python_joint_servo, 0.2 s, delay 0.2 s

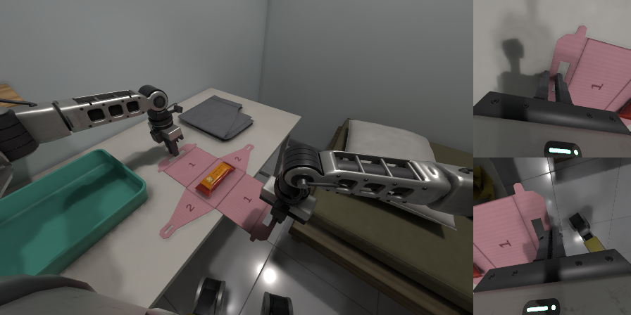R joints 71 28 -90 119 -109 90 -65, 325 -57 9, 1 0 -100, -41 -91 0, 5. L joints 78 53 -88 80 84 -81 3, 502 333 12, 0 0 -100, -41 -91 0, 13. Torso joints 336. Base. Head 11 46. Camera 118 16 431, 68 14 -72, 20 -98 0
right.servo_j([1.247, 0.493, -1.574, 2.070, -1.901, 1.571, -1.137])
right.gripper.move(0.005)
left.servo_j([1.355, 0.923, -1.541, 1.397, 1.467, -1.406, 0.060])
left.gripper.move(0.013)
torso.move(0.336)
base.move(0.000, 0.000, 0.000)
head.move(0.199, 0.799)

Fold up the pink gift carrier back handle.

right.servo_j([1.248, 0.491, -1.570, 2.062, -1.890, 1.572, -1.144])
right.gripper.move(0.022)
left.servo_j([1.350, 0.923, -1.543, 1.394, 1.466, -1.400, 0.056])
left.gripper.move(0.008)
